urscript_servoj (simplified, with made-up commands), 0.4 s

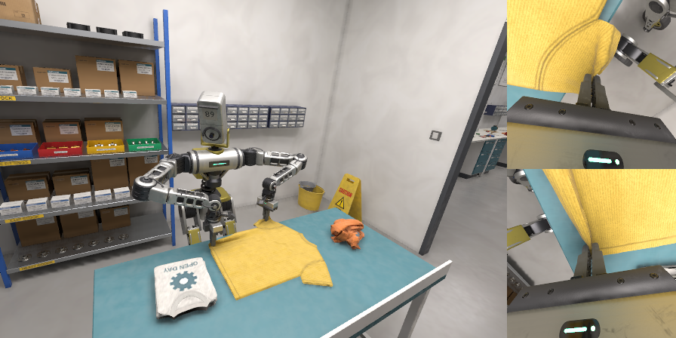R joints 90 40 -105 114 83 -77 -15, 382 -134 826, 0 0 -100, 100 0 0, 4. L joints 93 62 -112 136 77 -76 5, 296 212 826, 0 0 -100, -94 -34 0, 4. Torso joints 357. Base. Camera 1288 -494 1555, -80 49 -34, 49 87 8
right: servoj([1.5627, 0.6953, -1.8255, 1.9925, 1.4559, -1.3403, -0.2586])
right: rq_move(245)
left: servoj([1.6177, 1.0834, -1.9505, 2.3735, 1.3353, -1.3185, 0.0950])
left: rq_move(246)
set_torso([0.357])
set_base([0.000, 0.000, 0.0000])

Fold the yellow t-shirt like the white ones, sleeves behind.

right: servoj([1.5674, 0.6876, -1.8073, 1.9470, 1.5257, -1.3642, -0.3104])
right: rq_move(241)
left: servoj([1.6660, 1.0816, -1.9069, 2.3512, 1.4392, -1.3574, 0.0097])
left: rq_move(242)
set_base([0.000, 0.000, -0.0001])
